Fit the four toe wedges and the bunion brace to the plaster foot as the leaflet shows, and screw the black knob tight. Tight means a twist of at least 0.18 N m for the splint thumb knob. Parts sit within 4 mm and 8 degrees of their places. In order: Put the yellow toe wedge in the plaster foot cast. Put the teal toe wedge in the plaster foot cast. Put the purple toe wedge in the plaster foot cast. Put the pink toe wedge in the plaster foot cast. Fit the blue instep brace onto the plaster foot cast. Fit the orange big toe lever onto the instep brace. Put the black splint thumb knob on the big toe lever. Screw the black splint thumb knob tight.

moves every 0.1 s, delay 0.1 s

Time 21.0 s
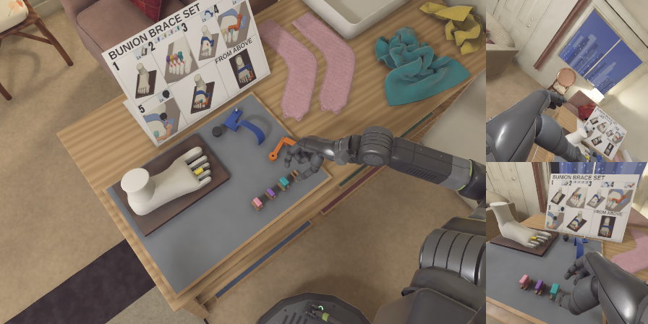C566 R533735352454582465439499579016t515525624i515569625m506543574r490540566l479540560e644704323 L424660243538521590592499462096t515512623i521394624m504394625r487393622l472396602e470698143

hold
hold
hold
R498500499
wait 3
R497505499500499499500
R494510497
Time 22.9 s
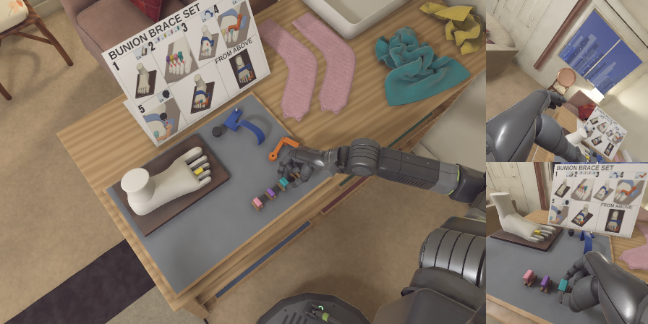C566 R529743348455582465439500579009t515530625i515564626m506543574r490540566l479540560e641707324 L424660243538521590592499462096t515512623i521394624m504394625r487393622l472396602e470699143

Rt501511497i502488496m500500497r500500497l500500497
Rt501514495i502486495
Rm500500497r500500497
R500494499t501515495i502486495m500500497r500500497l501501498
R500485499t501515496i502486496m500500497l501501498
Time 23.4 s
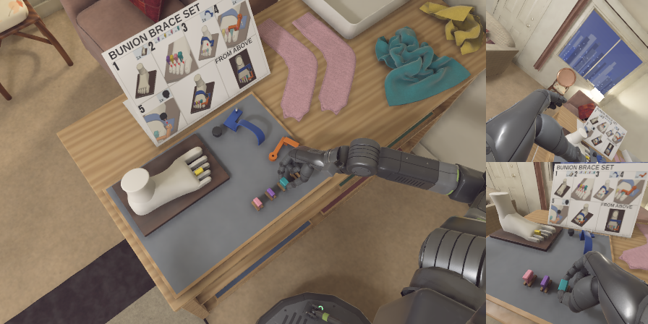C566 R529743348455582465439500579008t515530624i516562625m506544571r490540563l479540557e641707324 L424660243538521590592499462096t515512623i521394624m504394625r487393622l472396602e470699143

R495476500500503500500m500500497r500500497l501501498
R487473503500508499500m500500497r500500497l500500498
R477477505499516499500
R467486507499525500500m500500497r500501497l500500498
R460493508500530500500
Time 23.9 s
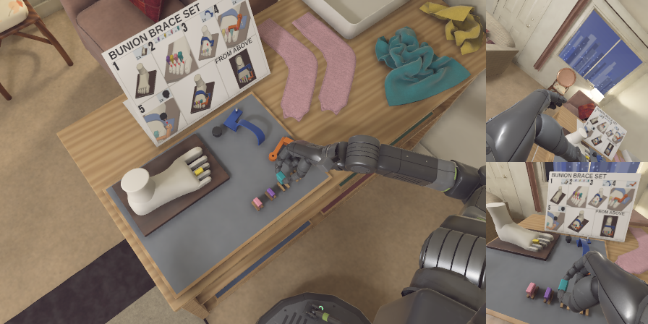C566 R523733349451582471450501587008t515531624i515562626m506544567r490540559l479540554e632712328 L424660243538521590592499462096t515512623i521394624m504394625r487393622l472396602e470699143

R457495508500532500500i502485495m500500497l500501498
R456494508500533500500
R456494508500533501500m500501498r500501499
R455494508500532500500
R455495508500532500500
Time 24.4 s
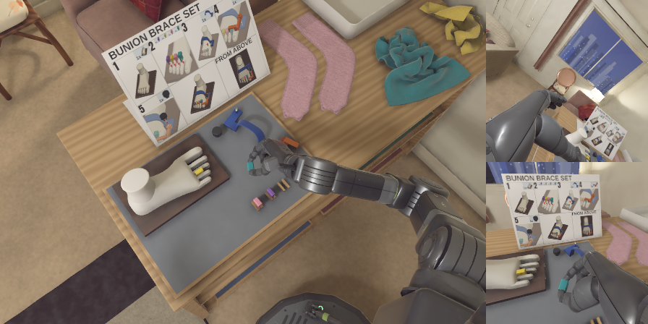C566 R502731354442582499502502600008t515531624i515562626m506544563r490541556l478541552e595730327 L423661243538521590592499462096t515512623i521394624m504394625r487393622l472396602e470699143

R456495508500532500500r499502499
R456495508500532500500
R455495508500532500500
R455495508500532500500
R458496508500531500500e429472483
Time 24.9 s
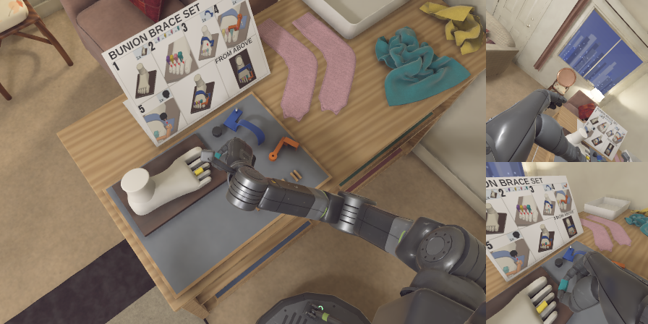C566 R480729359450582528552503585008t515531624i515562626m506545563r490543556l478542551e555728319 L423661243538521590592498462096t515512623i521394624m504394625r487393622l472396602e470699143

R461496507500529500500e435466484
R470500506500523500500e451470487
R483508503500513500500
R494511502499506500500
R500507502
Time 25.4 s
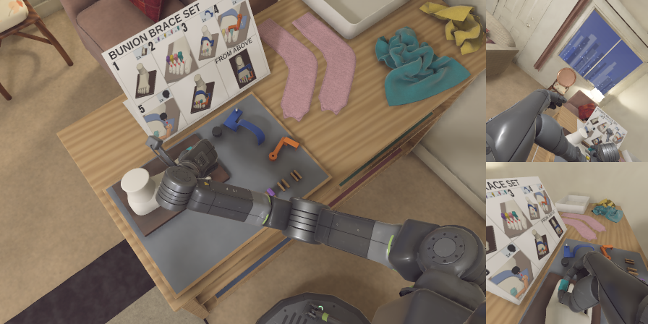C566 R466730362464582544579502561008t515531624i515562626m506545563r490543556l478542551e535718313 L423661243538521590592498462096t515512623i521394624m504394625r487393622l472396602e470698143

R501502501500500501500
hold
hold
hold
hold
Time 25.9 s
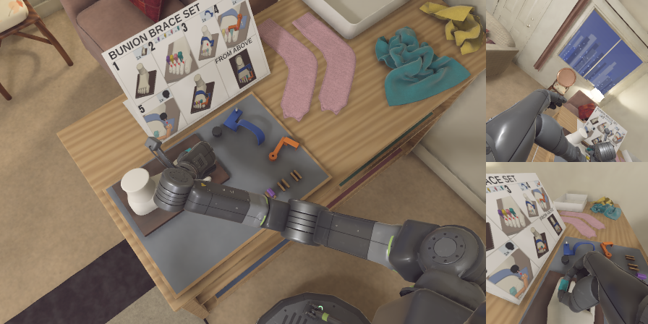C566 R465732362464582544580503560008t515531624i515562626m506545563r490543556l478542551e535718313 L423661243538521590592498462096t515512623i521394624m504394625r487393622l472396602e470698143

R502498501
R503498501
hold
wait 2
R501504499501501503500
R501509498502501505500
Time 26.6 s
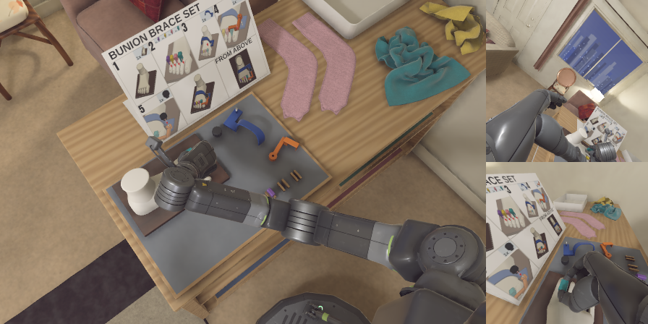C566 R466732362463581545580504560008t515531624i515562626m506545563r490543556l478542551e536718313 L423661243538521590592498461096t515512623i521394624m504394625r487393622l472396602e470698143

R501513498502501504500
R501513499502501503500
R501513500
R501513500t501511497i502489496
R501509500t500504499i500496499
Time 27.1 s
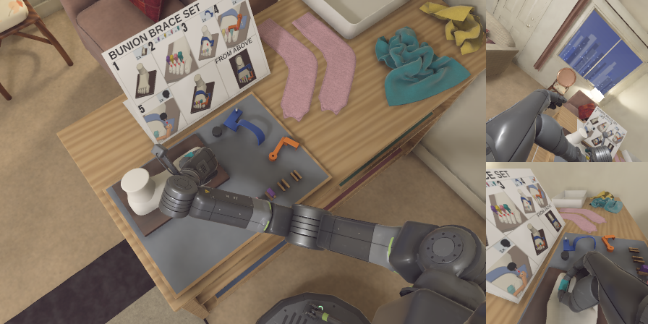C566 R466738362460579547581506559008t515531624i515562625m506545563r490543556l478542551e538722310 L423661243538521590592498462096t515512623i521394624m504394625r487393622l472396602e470698143

R501504500t500499500i500501500
Ri500501500
Rt500498500i500502500
Rt500498500i500502500
Rt500495500i500505500m500500502r500499501l500499501
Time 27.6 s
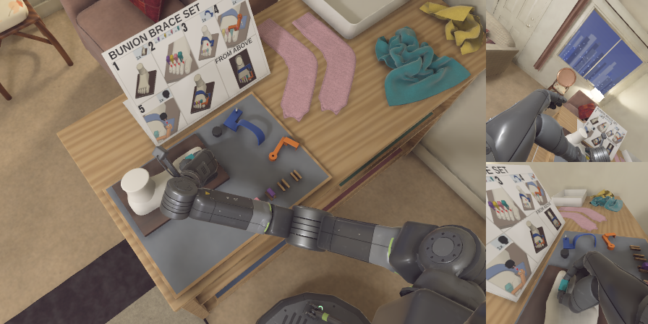C566 R466739362460579547580506559012t515529624i515565626m506545563r490543556l478542551e538722310 L423661243538521590592499461096t515512623i521394624m504394625r487393622l472396602e470698143

Rt500494500m500500504r500499502l500499504
Rt500494500i500503500m500499504r500498506l500499503
Rt500494501m500499508r500499504l501498504
Ri500499500m500498505r500499507l501498503
R501495500t499495501m500500502r500499505l501499503
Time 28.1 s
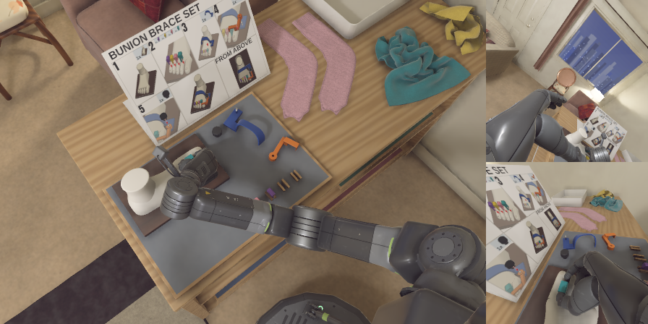C566 R466739362460579547581506559017t516525624i515570626m506543571r490541561l478539556e538722310 L423661243538521590592499461096t515512623i521394624m504394625r487393622l472396602e470698143

R501486500m500500502
R506479499500496500500r500500502l501500502
R515478498500490499500t500502500
R526486495500482499500t500504500m500500502
R535494493501475499500e554524518
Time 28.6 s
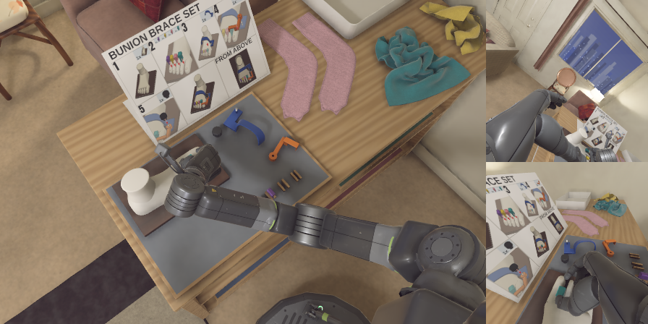C566 R470732361455579542573505568019t515522625i515569626m506543573r490540566l479539559e544725313 L423661243538521590592498461096t515512623i521394624m504394625r487393622l472396602e470698143

R541501491501471499500e567525520
R542503491501469499500m500501501
R541503491501468499500
R541503491501468499500
R541503490501469499500e578496518
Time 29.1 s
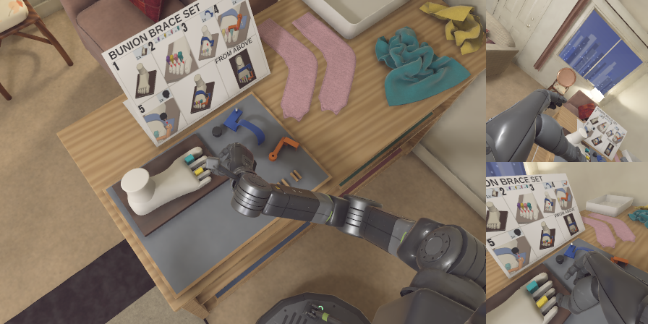C566 R488733355442579517531502595017t515524625i515569626m507544574r490540566l479539559e578733322 L423661243538521590592498461096t515512623i521394624m504394625r487393622l472396602e470698143

R541503490501469499500
R540503491501469499500
R539504491500470499500
R539503491500469499500
R539503491500469499500
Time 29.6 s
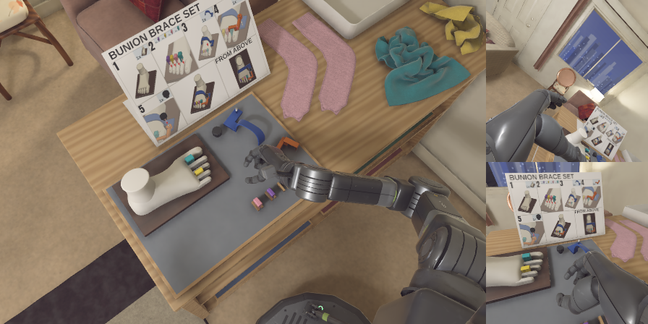C566 R508735350442581488480501598017t515524625i515569626m507544574r490540566l479539559e616722330 L423661243538521590592499461096t515512623i521394624m504394625r487393622l472396602e470698143

R537503491501470499500e564439514
R533503491501472499500
R527502492500477499500
R520501495500483499500
R512501497500490500500
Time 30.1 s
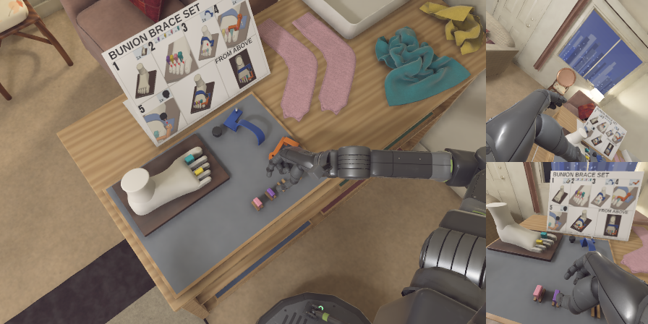C566 R523737345453582467442500582017t515524625i515569626m507544574r490540566l479539559e639696335 L424660243538521590592499461096t515512623i521394624m504394625r487393622l472396602e470698143

R505500499500495500500
hold
R500500500
hold
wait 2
R499500500
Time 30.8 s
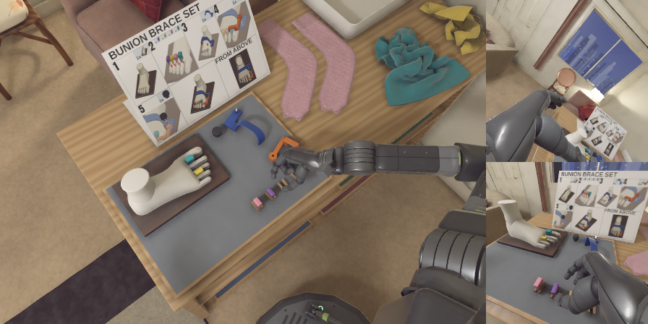C566 R524737345455582465439500579017t515524625i515569626m507544574r490540566l479539559e640694335 L424660243538521590592499461096t515512623i521394624m504394625r487393622l472396602e470698143

hold
R499500499
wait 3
R497504498
R494509496
R491513495
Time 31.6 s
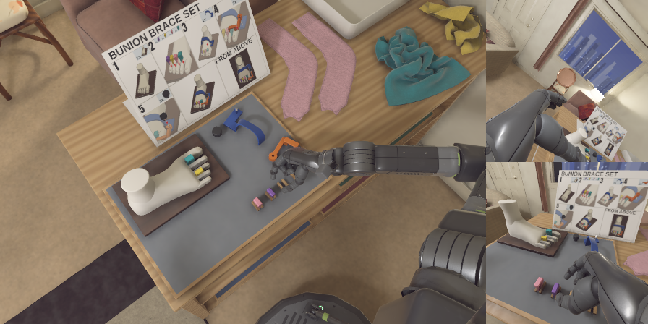C566 R524738344455582465439500579017t515524625i515569626m507544574r490540566l479539559e639695335 L424660243538521590592499462096t515512623i521394624m504394625r487393622l472396602e470698143

R491514494
R492513495
R494510496t500504500i500496500
R496506497t500507500i500494500
Ri500494500
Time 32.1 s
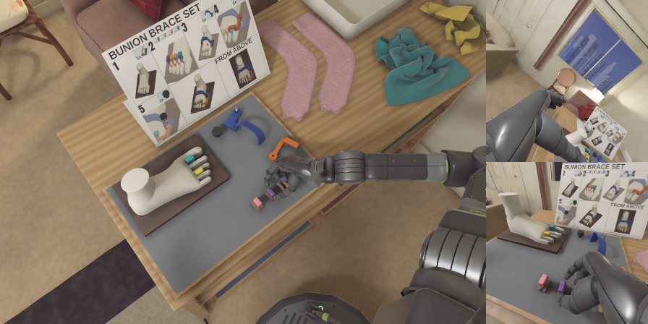C566 R520744342455582465439500579014t515526625i515567626m507544574r490540566l479539559e636701335 L424660243538521590592499462096t515512623i521394624m504394625r487393622l472396602e470698143

R499501499t500506500i501493500
Rt500503499i500496499
Rt500508497i501491497m500500498r500500499l500501499
Rt501514495i502486495m500500497r500500497l500500498
Rt501516495i502485495l501500497
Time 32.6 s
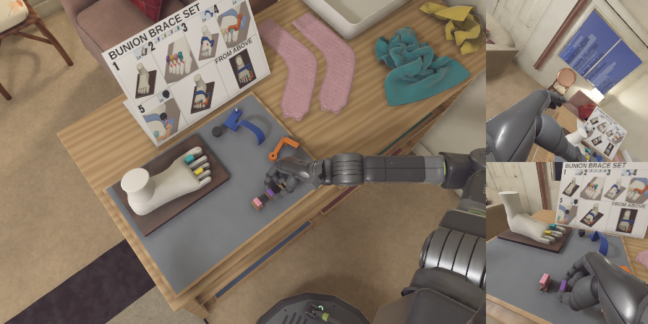C566 R520745341455582465439500579009t515530625i515563626m507544574r490541566l479539558e635701334 L424660243538521590592499462096t515512623i521394624m504394625r487393622l472396602e470698143

R500500500m500500497r500500497l501501497
Rm500500497r500500497l501501497
R500495500m500500497
R500485500m500500497r500500497l500500498
R496477500500503500500e497493507
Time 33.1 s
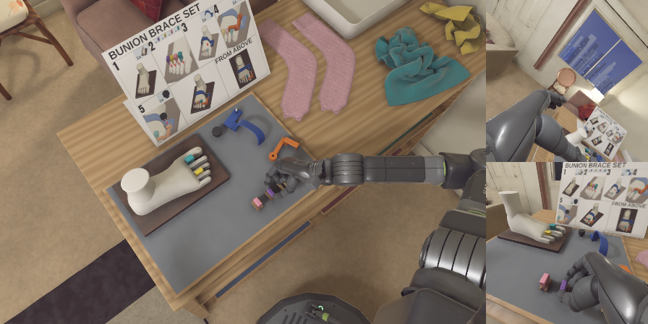C566 R520744341455582465439500579008t515531624i515562625m507544569r490540561l479540554e636701335 L424661243538521590592499462096t515512623i521394624m504394625r487393622l472396602e470698143

R490473501499509500500m500500497r500501497l500500498
R483477503499517500500
R477485504498525500500m500500497r500501497l500501498
R472492504498530500500
R470494505498532501500m500500497r500501498l500501499
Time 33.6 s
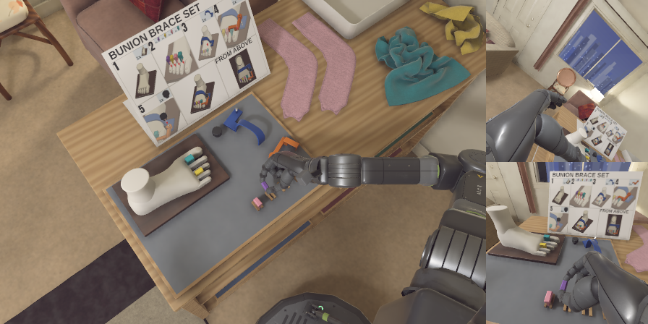C566 R513734343447581475460502592008t515531624i515562625m507544565r490541557l479540552e623714334 L424660243538521590592499462096t515512623i521394624m504394625r487393622l472396602e470698143

R469495505498532500500
R469495504498532500500
R469496504498532500500
R468496504498532500500
R468496504498532500500e424511482
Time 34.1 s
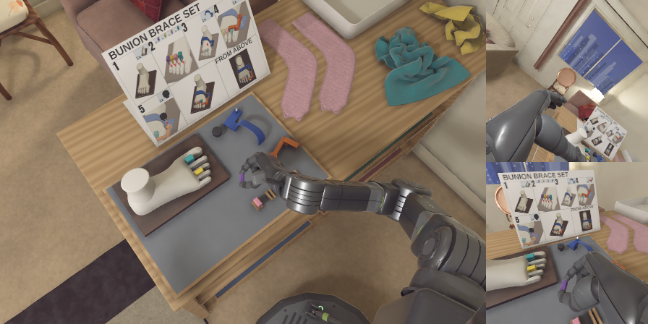C566 R498732346440580503512506599008t515531624i515562625m507544563r490542556l478541551e588732325 L423661243538521590592499462096t515512623i521394624m504394625r487393622l472396602e470698143

R469496504498532500500e427502483
R469495505498532500500e429497480
R469495505498532500500e429496466
R469495505498531500500e429494453
R472497504498529500500e436489450
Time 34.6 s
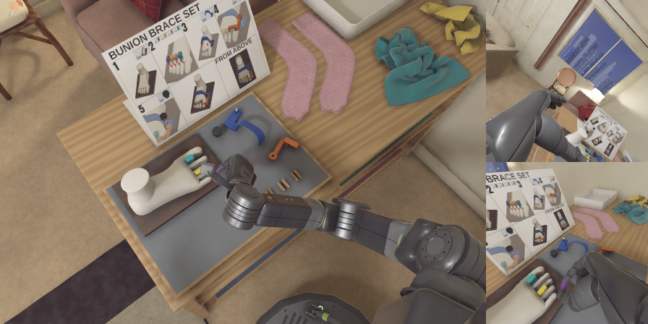C566 R482730349449581530561509579008t515531624i515562625m507544563r490542556l478541551e554731311 L423661243538521590592498462096t515512623i521394624m504394625r487393622l472396602e470698143

R479502503498523500500e452488461
R488509502499514500500e476492481
R496512502e495497497
hold
hold
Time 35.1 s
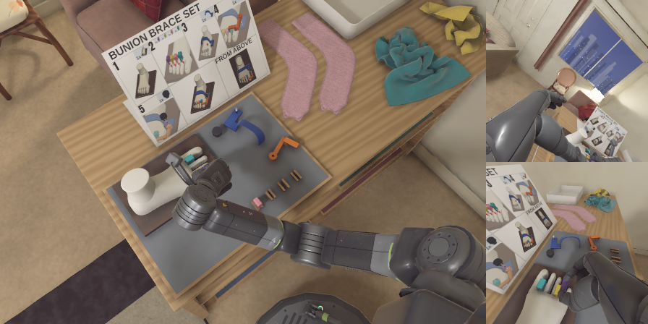C566 R474733350459582541580510560008t515531624i515562625m507544563r490542556l478541551e542728302 L423661243538521590592498462096t515512623i521394624m504394625r487393622l472396602e470698143

hold
hold
hold
hold
R502499501
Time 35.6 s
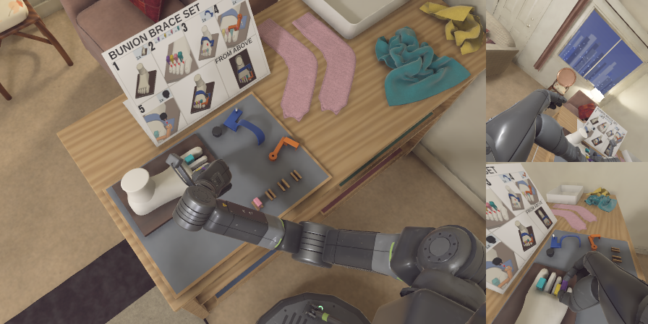C566 R474733350459582540579510560008t515531624i515562625m507544563r490542556l478541551e542728302 L423661243538521590592498462096t515512623i521394624m504394625r487393622l472396602e470698143

R503499502
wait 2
R501499500
hold
R501499500500501501500
R501501499502502502500
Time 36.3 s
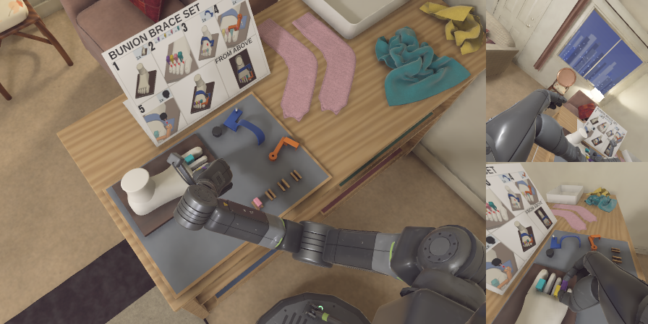C566 R475733351459582540579511560008t515531624i515562625m507544563r490542556l478541551e542728302 L423661243538521590592498461096t515512623i521394624m504394625r487393622l472396602e470698143

R501504499504502504500
R502507498505502505500
R502508498505502506500
R502510499503502504500
R501511500
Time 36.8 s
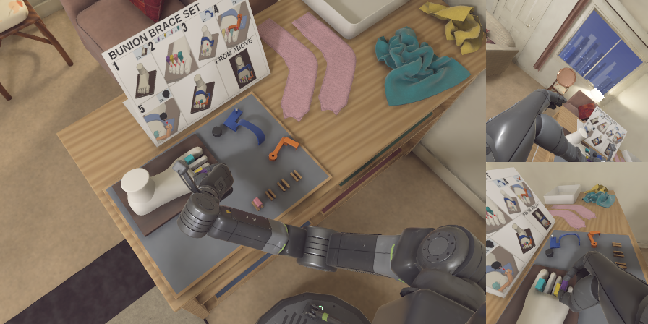C566 R475736350455576547581513558008t515531624i515562625m507544563r490542556l478541551e545731300 L423661243538521590592498461096t515512623i521394624m504394625r487393622l472396602e470698143

R501512500
R501511500t502511497i502489497m500501500r500501500l500501500
R501507500t501504499i501496499m500501500l500501500
R501503500t500499500i500501500m500499500r500499500l500499500
Rt500499500i500501500m500499500r500499500l500499500
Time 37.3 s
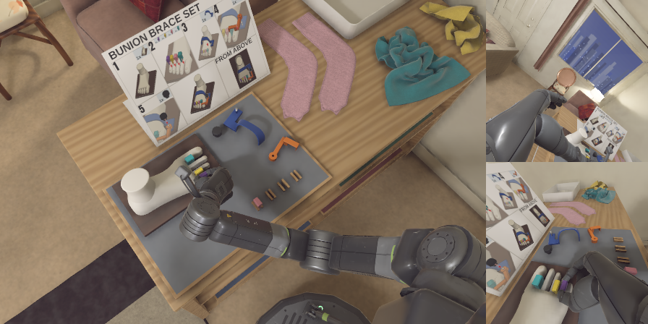C566 R475741350455575547581513557010t515530624i515563626m507545563r490543556l478542551e547732299 L423661243538521590592498462096t515512623i521394624m504394625r487393622l472396602e470698143

Rt500498500i500502500
Rt500497500i500502500
Rt500495500i500505500m500500502r500500501l501500501
Rt500494500i500504500m500499506r500498503l501499503
Rt500494500m500498507r500499506l501499506
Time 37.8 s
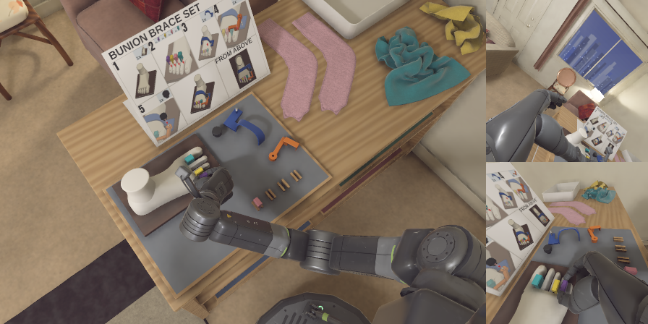C566 R475741350455575547581513557014t515527624i515569626m507544565r490541557l478540552e547732299 L423661243538521590592499461096t515512623i521394624m504394625r487393622l472396602e470698143

Rt500494500m499499507r500499504
R501500501t499495501m499501506r500500503
Ri500499500r500500502l500499502
R501496501t499496501m500501502l500500502
R500488500m500500501r500500502l500500502
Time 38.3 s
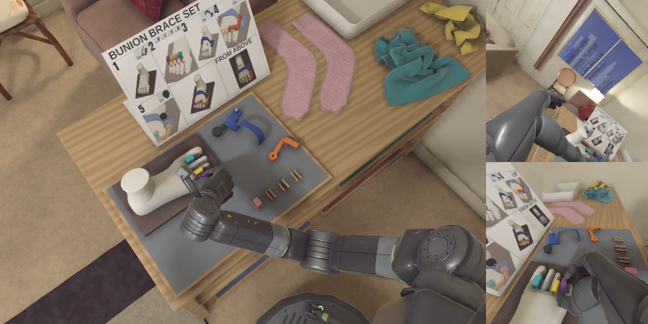C566 R475740350454575547581513557018t515524624i515569626m506543573r491540563l479539558e547732299 L423661243538521590592499461096t515512623i521394624m504394625r487393622l472396602e470698143

R503480500500498500500m500500501r500500502
R509478499501491500500t500502500l500500501
R518483497501483499500t500503500r500500502e526511513
R524491496502475498500t500503500e542516516
R528497495502471498500t500502500e553517517
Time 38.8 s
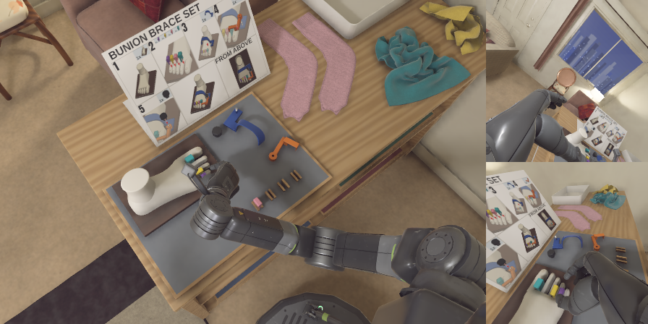C566 R480733349447575539568511572018t515524625i516569626m506543574r491540566l478539559e555735303 L423661243538521590592498461096t515512623i521394624m504394625r487393622l472396602e470698143

R529501494503469498500e559514517
R529502494503469497500
R528502494503469497500
R528502495502469498500
R529502495502468498500e567491523
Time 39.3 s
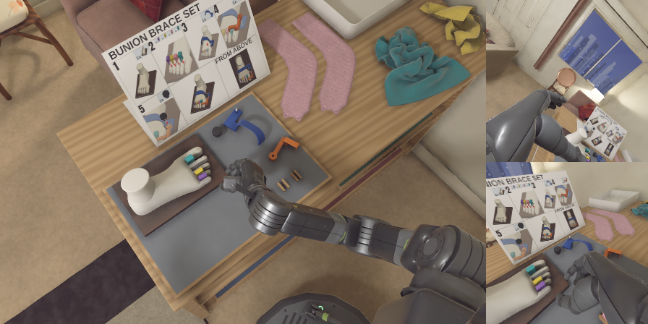C566 R493734345437577512524505597017t515525625i516569626m506543574r491540566l478539559e583739311 L423661243538521590592499461096t515512623i521394624m504394625r487393622l472396602e470698143

R528502495502468498500e567484526
R528502494502468497500e566476527
R527502494502468497500e564470526
R526502494502469498500e560462526
R525502494502470498500
